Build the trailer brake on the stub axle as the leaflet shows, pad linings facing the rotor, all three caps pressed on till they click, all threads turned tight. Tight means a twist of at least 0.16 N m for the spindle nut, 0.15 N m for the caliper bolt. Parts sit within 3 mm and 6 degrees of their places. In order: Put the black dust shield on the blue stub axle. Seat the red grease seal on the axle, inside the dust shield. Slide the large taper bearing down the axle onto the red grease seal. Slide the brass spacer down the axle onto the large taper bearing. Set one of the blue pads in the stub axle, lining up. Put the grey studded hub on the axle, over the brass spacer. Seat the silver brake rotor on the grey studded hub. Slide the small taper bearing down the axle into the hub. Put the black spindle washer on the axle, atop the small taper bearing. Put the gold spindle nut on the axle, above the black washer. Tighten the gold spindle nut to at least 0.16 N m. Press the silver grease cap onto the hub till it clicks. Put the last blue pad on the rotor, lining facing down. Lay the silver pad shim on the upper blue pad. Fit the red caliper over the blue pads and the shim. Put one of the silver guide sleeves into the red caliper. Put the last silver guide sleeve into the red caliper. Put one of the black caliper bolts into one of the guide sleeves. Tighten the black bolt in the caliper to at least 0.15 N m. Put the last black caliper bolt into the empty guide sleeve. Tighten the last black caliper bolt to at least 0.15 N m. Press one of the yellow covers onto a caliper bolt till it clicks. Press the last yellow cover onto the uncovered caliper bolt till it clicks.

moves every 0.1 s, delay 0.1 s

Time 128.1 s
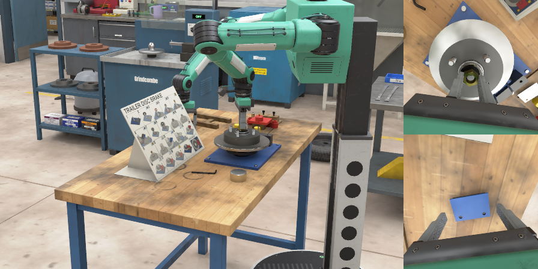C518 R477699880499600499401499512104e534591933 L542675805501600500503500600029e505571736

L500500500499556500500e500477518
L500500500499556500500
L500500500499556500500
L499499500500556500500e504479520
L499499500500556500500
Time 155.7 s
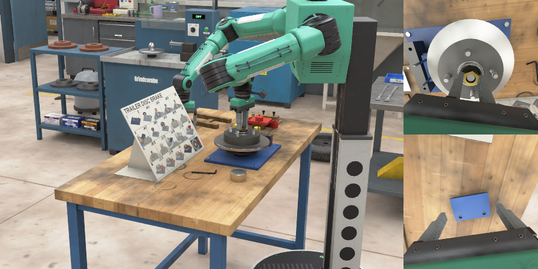C518 R478699880499600499401499512104e534591933 L541676806500600500431501427029e512602720

L502500499501556500500
L502499499500557500500
L502499499500558500500
L502499499500557499500e493474512
L502499499500557499500
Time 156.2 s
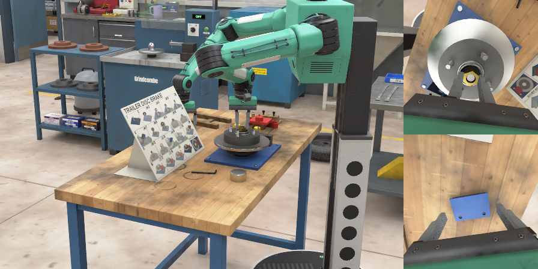C518 R477699880499600499401499512104e534591933 L542676806500600500402500519029e507591726

L502499499500558499500
L502499498500558499500e496476513
L502499498500558499500
L501499498500557499500e497473515
L501499498499557500500
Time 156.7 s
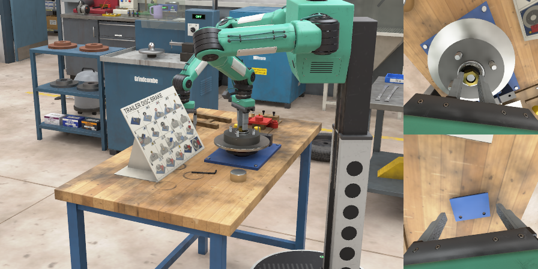C518 R477699880499600499401499512104e534591933 L542676805500600500467500594029e505578733

L501499498499558500500
L501499498499558500500
L500499498499558500500e501477520
L500499499499558500500
L500499499499557500500
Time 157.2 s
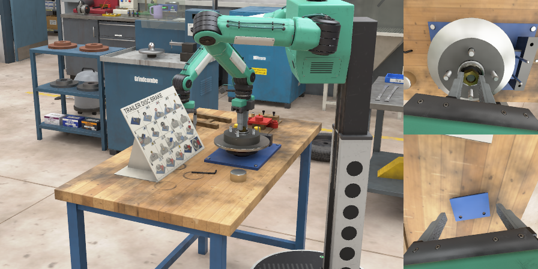C518 R477699880499600499401499512104e534591933 L542676805500600500565500576029e505566742

L500499499499558500500e503477520
L500499499499557500500
L499499499499554501500e506478524
L500499499500536501500
L500499499
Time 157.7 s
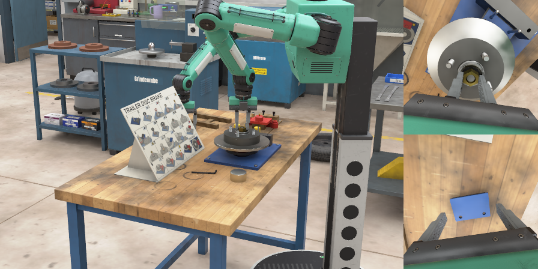C518 R478699880499600499401499512104e534591933 L542676805500600500599500490032e506554752

hold
hold
L500499499500503501511
hold
hold
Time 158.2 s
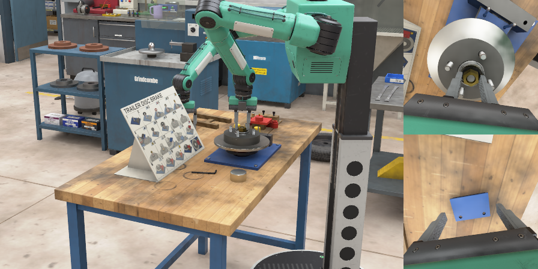C518 R477699880499600499401499512104e534591933 L542676805500600500599500483043e507553754

L501500499499501500500
L501495498500498500500
L501486496500495500500
L500483488500486500500
L498489478500475500500e499500468
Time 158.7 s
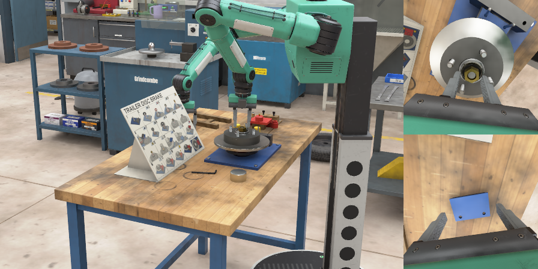C518 R477699880499600499401499512104e534591933 L541673804500600500599500487043e507551753

L498497470500468500539e495521444
L497502466500466500500e497541428
L497505465500465500500e503543430
L497506466500465500500e510540437
L498507469500465501500e513533443
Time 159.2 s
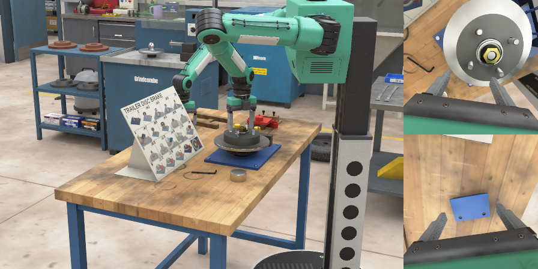C518 R477699880499600500401499512104e534591933 L539672789500600500589500545082e506562725

L498507469500465501500e515525450
L498507469500466500500e518518456
L497507469500466500500e523523454
L497508468500465500500e528527452
L497509467499465500500e528522457
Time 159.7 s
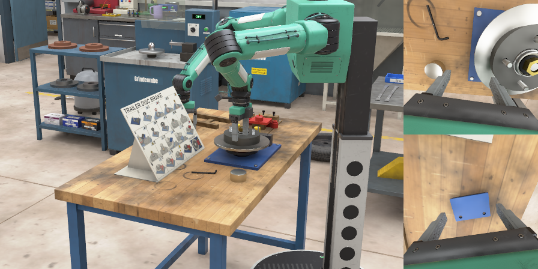C518 R477699880499600499401499512104e534591933 L537676773501600500545500589082e515576697

L497509469499466501500e525512463
L498508470500466501500
L498509470500466501500
L498510470500466500500
L497511470500465500500
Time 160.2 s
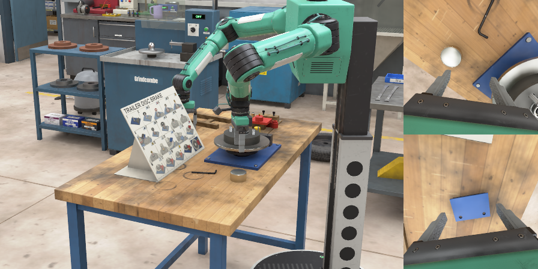C518 R477699880499600499401499512104e534591933 L535681757500600500484500599082e530584677

L497512471500465500500
L498515473499466501500
L498518477499466501500
L499520484500473500500
L500519492500486500500
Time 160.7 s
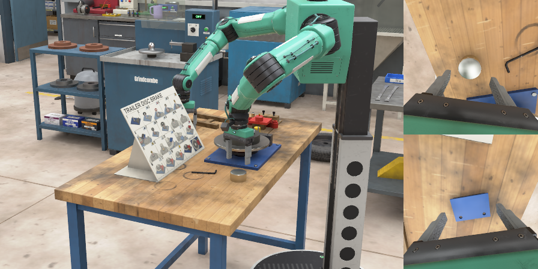C518 R478699880499600500401499512104e534591933 L533689744501600500429501570082e544589664

L501514498
L501507501
L501501501
hold
hold
hold
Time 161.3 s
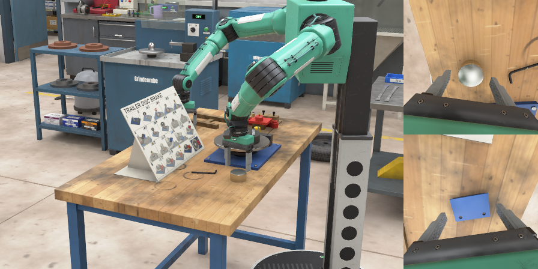C518 R477699880499600500401499512104e534591933 L533694743501600500424501565082e545592664

hold
L501499501
hold
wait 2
L502509502500500501500e495504505
L503519504501500502500e493509508
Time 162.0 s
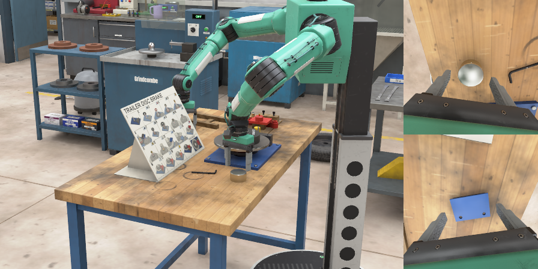C518 R477699880499600500401499512104e534591933 L533694743501600500424501565082e545592664

L503523504e494513508
L502520502
L501511500
hold
hold
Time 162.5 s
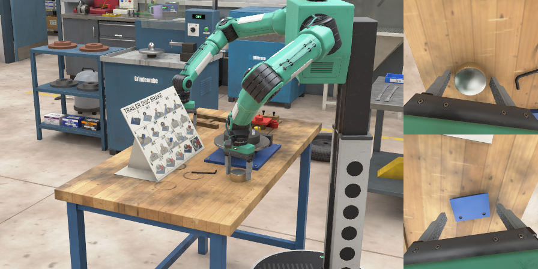C518 R477699880499600500401499512104e534592933 L534703744499600501424499565082e543597667

L501499500500500500460
L501499500500500500460
L501499500500500500460
L501499500500500500490
L501499500500500500490
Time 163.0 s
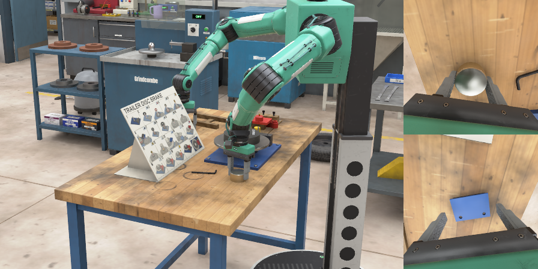C518 R477699880499600500401499512104e534592933 L534704744500600501424499565059e543597667

L501499500500500501490
hold
L501499501500500500500
hold
hold
hold
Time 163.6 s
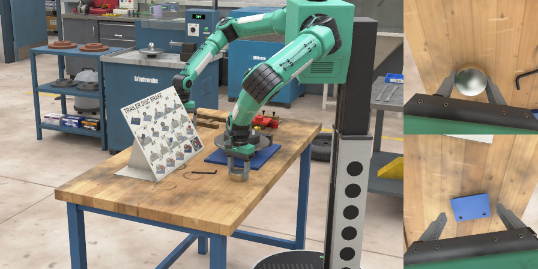C518 R477699880499600500401499512104e534592933 L534703744499600501424499565059e543597667

L501489501500501500500
L502477504500503500500
L503464513500506500500
L504458523500508500500
L504455531500509500500
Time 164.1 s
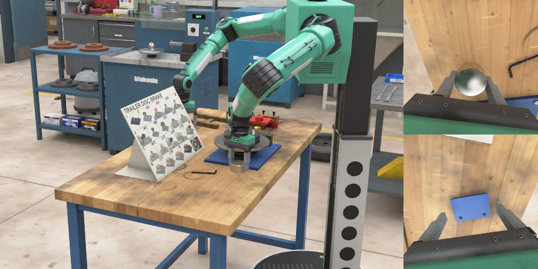C518 R478699880499600500401499512104e534592933 L534693747499600501428499570059e543594666

L504455535500510500500e473484521
L505457537500510500500
L505459540500510500500
L506463542500510500500
L507467545500510500500
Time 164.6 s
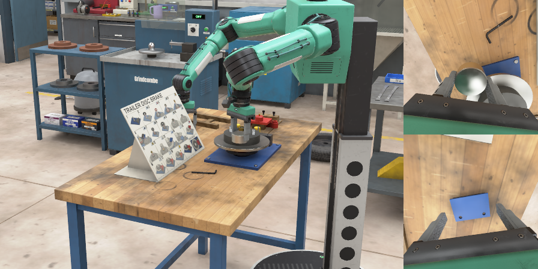C518 R477699880499600500401499512104e534592933 L537671766499600501442499581059e530586677

L507473549500510500500
L508479553500511500500e465493557
L508489556500511500500
L508498555500510500500
L507509547501509500500
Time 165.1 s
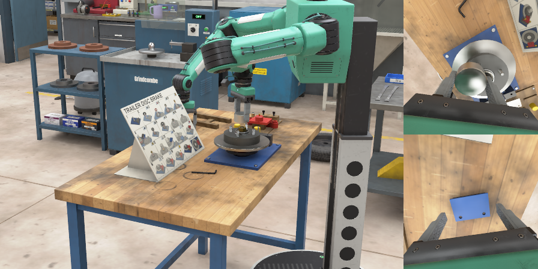C518 R477699880499600499401499512104e534591933 L540661793499600500459499591059e512583705

L506516535501507500500
L504519518501505500500
L502517505
L501511499
hold
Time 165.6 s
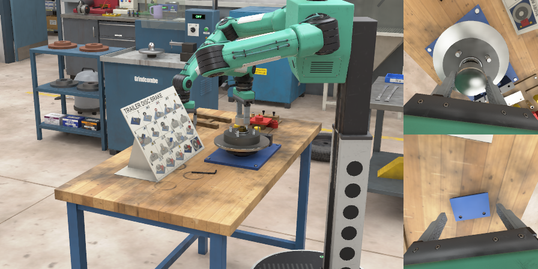C518 R477699880499600499401499512104e534591933 L542669806499600501467499595059e508590723

hold
L501499499
hold
hold
L501499498
L501499497
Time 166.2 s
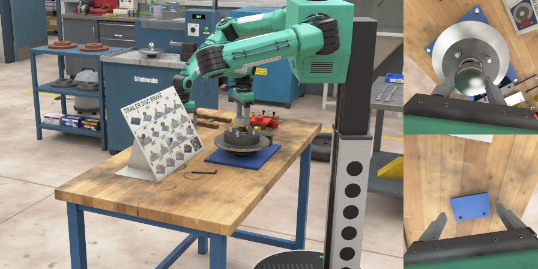C518 R477699880499600499401499512104e534591933 L542669806499600501467499594059e508591723

hold
hold
hold
L501506500
L501512501
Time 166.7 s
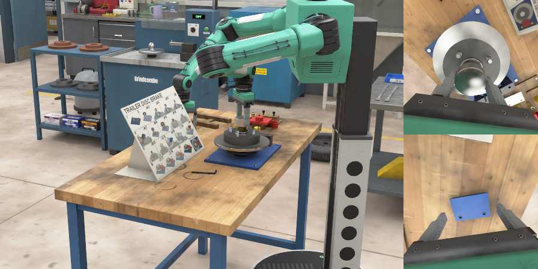C518 R477699880499600499401499512104e534591933 L542669805499600501467499594059e508591722

L501514500
L501513499
L501511499
L502509499
L501505499
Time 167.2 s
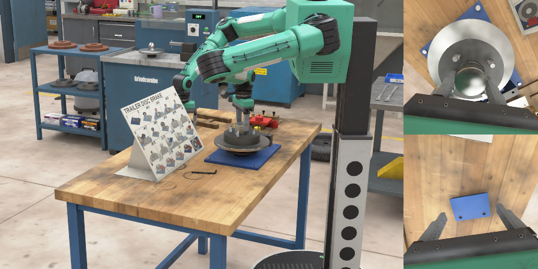C518 R477699880499600499401499512104e534591933 L542676805499600501467499594059e509595723

hold
L501500499
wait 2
L501504499
L501508499
L501512499
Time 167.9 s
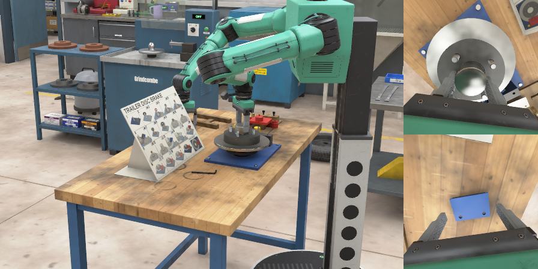C518 R478699880499600499401499512104e534591933 L542677806499600501467499594059e509596723

L501515499
L501515498
hold
hold
hold
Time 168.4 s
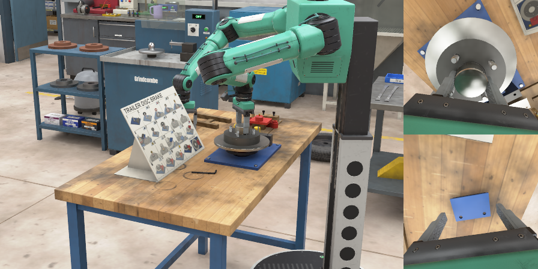C518 R478699880499600499401499512104e534592933 L542678806499600501467499595059e509597724

L501507499
L501504499
L501500499
L501497499
hold
L501496499
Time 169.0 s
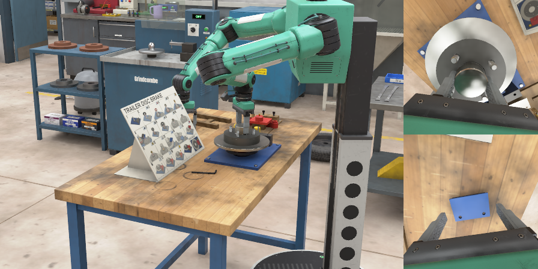C518 R477699880499600499401499512104e534591933 L542678806499600501467499595059e509597724

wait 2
L501498499
L501499499500500499510
L501499499500500499509
R501501499 L501498499
R501506498 L501491499
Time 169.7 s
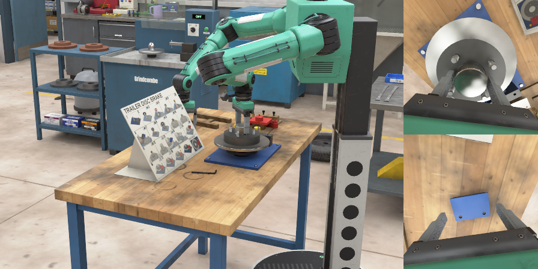C518 R477699880499600499401499512104e534591933 L542678806500600501467499594069e509597724

R501512498501501499500 L501481498
R501514498 L499475496
R501512499501501500460 L495474491
R501507499500500500460 L484480477e503477470
R500502499500500501460 L475487463e509476456
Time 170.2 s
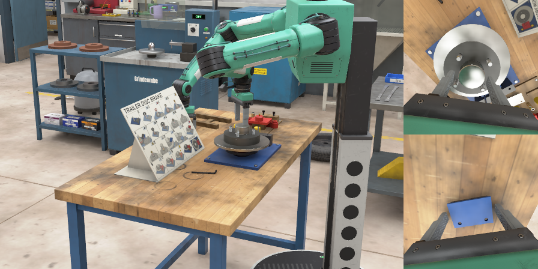C518 R478705880500600500401500513088e533595931 L540668803500600501467499595068e508591721

R501499499500500500490 L468493454
R501499499500500500490 L467498453
R500499499500500500490 L467501453
L470502457
L476502466
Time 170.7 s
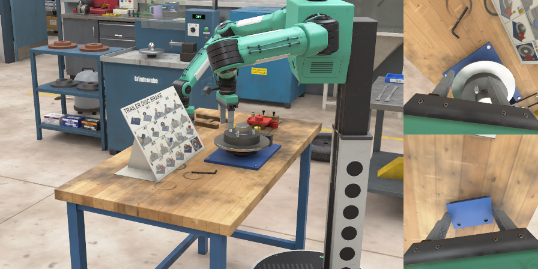C518 R477705880500600500401500513084e533595931 L523666780500600501467499595068e516581696

L483501476
L491501487
hold
hold
hold
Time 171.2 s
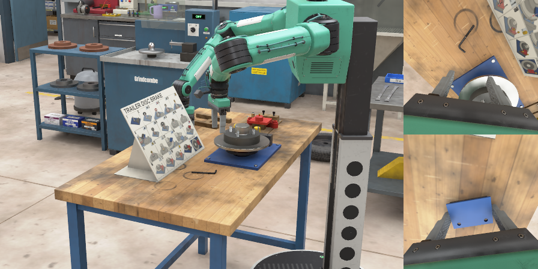C518 R477705880500600500401500513084e533595930 L516667772500600501467499595068e522579685

hold
hold
R501499499 L502499501
hold
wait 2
R504489498
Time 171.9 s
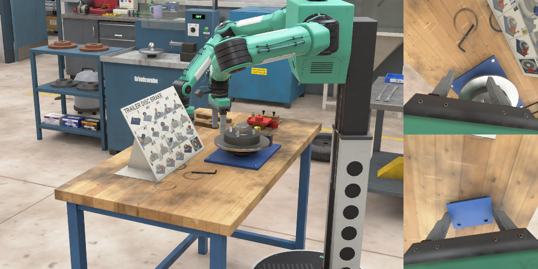C518 R477705880500600500401500513084e533595930 L516667772500600501467499595068e522579686

R509479495500501501500
R520472487500503501500
R534471479500505500500
R542472474500505500500e504489507
R546475471500505499500e502489505
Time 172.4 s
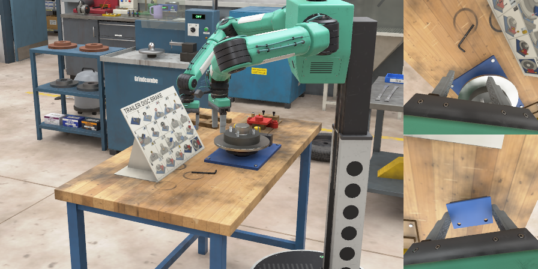C518 R485696875499600501401499517084e535591935 L516667773500600501467499595068e522579686

R547479471500506499500e501493503
R547481471500506499500e500499500
R547481471500505500500e498500498
R548482470499505500500e495501494
R548482470499505500500
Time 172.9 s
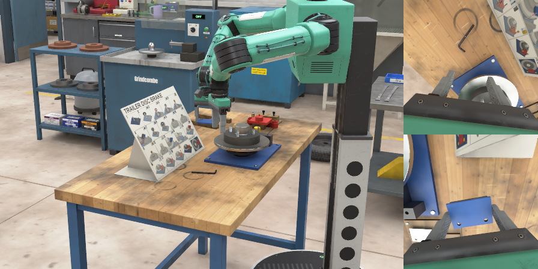C518 R508685859499600501404499527084e536587937 L516667772500600501467499595068e522579686

R548481470500505500500
R548482471500506499500
R548483470500506499500
R547484470500505500500
R548487470500505500500e482516470
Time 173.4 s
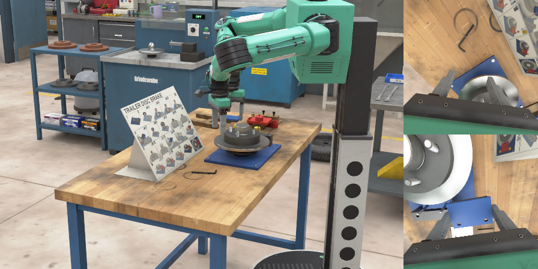C518 R533676843499600500407499536084e532591930 L516667772500600501467499595068e522579686

R543493474500505500500e484518470
R534500479500504500500e488519473
R521509488e495517483
R509514496e500512494
R502510500e502506500
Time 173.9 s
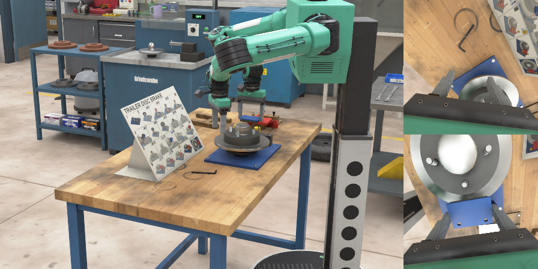C518 R551675831498600501410498543084e524601916 L516667772500600501467499595068e522579686

R501503501e501501502
Re500498502
hold
R500499499500501500500
R500503500
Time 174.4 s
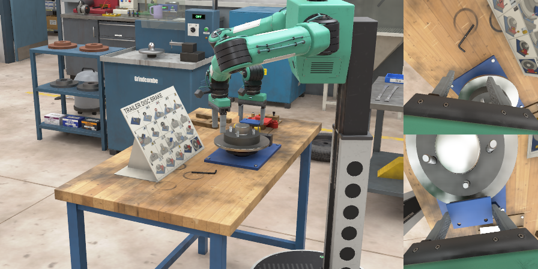C518 R552678831499600500410499543084e525603916 L516667772500600501467499595068e522579686

R500508500
R501510500
R501511500499500499500
R501509500
R501507501500500500500
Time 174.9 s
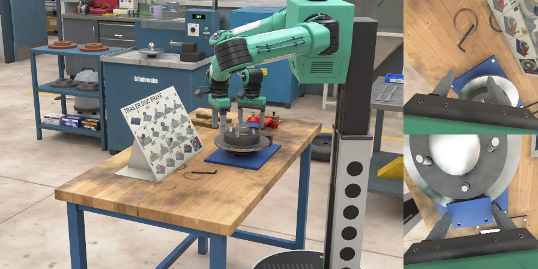C518 R551682831499600500410499544084e526605916 L516667772500600501467499595068e522579686

hold
R501501500
hold
hold
R501503500
R501507500
